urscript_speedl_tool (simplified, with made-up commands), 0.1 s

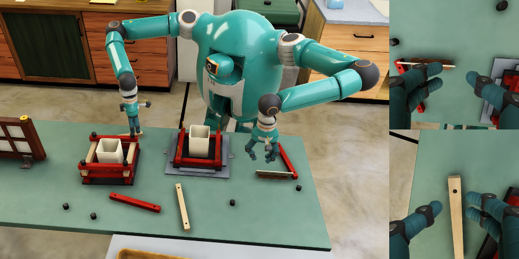R -253 892 1050, 1 100 0, 27 0 -96, 30, tips 0 -24 146, 12 23 147, -12 23 146. L 248 796 781, 5 100 2, -100 4 8, 30, tips 0 24 146, 12 -22 146, -12 -23 147. Base. Camera 945, 1 65 76, 100 -1 0

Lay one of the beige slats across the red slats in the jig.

right: speedl(in_tool([0.000, 0.007, 0.077, 0.00, 0.00, 0.00]), a=5)
right: rq_move(194)
right: set_thumb([0.000, 0.000, 0.000])
right: set_index([0.000, 0.000, 0.000])
right: set_middle([0.000, 0.000, 0.000])
left: speedl(in_tool([0.000, 0.000, 0.000, 0.00, 0.00, 0.00]), a=5)
left: rq_move(196)
left: set_thumb([0.000, 0.000, 0.000])
left: set_index([0.000, 0.000, 0.000])
left: set_middle([0.000, 0.000, 0.000])
set_base([0.000, 0.000, 0.00])
